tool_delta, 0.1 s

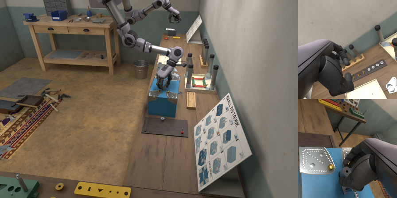R 101 647 1130, 0 100 0, -80 0 -61, 30, tips 15 24 124, 22 69 125, 5 69 125, -11 40 66, -27 38 59. L 226 420 1834, 5 100 0, -100 5 6, 7, tips 15 -31 108, 22 -62 109, 5 -43 74, -11 -40 66, -27 -38 59. Base. Camera 1623, 0 55 84, 100 0 0

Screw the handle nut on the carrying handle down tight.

R499499500500500449499t500500500i500500500m500500500r500500500l500500500 L500500500500500500501t500499500i500500500m500500500r500500499l500500500
